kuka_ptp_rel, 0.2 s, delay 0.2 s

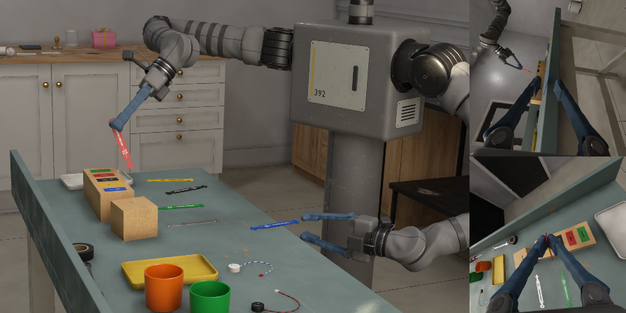R joints 100 69 -99 132 76 -92 136, 552 -319 203, 70 -12 -70, -49 -80 -35, 1. L joints -12 54 -33 113 -42 47 -44, 319 101 2, 23 -97 0, 0 0 -100, 30. Camera 1674 1127 598, -71 -66 -25, -69 72 3

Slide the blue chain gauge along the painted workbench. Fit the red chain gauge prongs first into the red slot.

R: PTP_REL {A1 -1.12, A2 -1.26, A3 -2.15, A4 1.01, A5 -4.30, A6 -6.11, A7 0.17}
R: GRIP(0.0)
